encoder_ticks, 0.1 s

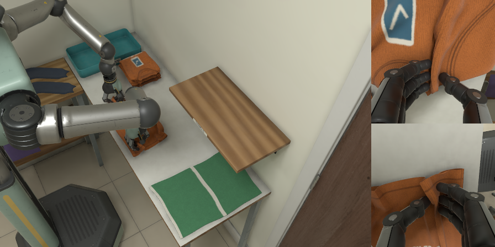R joints 82 18 -122 95 -56 -11 -10, 451 -89 780, 1 0 -100, -100 6 -1, 10, tips 0 -12 144, 23 14 147, 0 16 146, -23 15 146. L joints 80 35 -118 97 -57 -12 147, 468 202 779, 0 0 -100, -100 5 0, 11, tips 0 18 145, 23 -11 146, 0 -11 146, -23 -12 146. Torso joints 798. Base. Camera 120 -1015 2130, 33 53 -78, 85 -52 1
2983,2251,656,3132,1412,1924,1932,10,0,-12,144,23,14,147,0,16,146,-23,15,146,2956,2450,703,3148,1403,1908,3721,11,0,18,145,23,-11,146,0,-11,146,-23,-12,146,798,0,0,2048

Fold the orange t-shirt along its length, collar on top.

2980,2249,655,3125,1414,1926,1927,4,0,-9,145,23,9,147,0,11,146,-23,11,146,2954,2448,703,3145,1404,1907,3720,4,0,14,146,23,-7,147,0,-7,147,-23,-9,147,798,0,0,2048
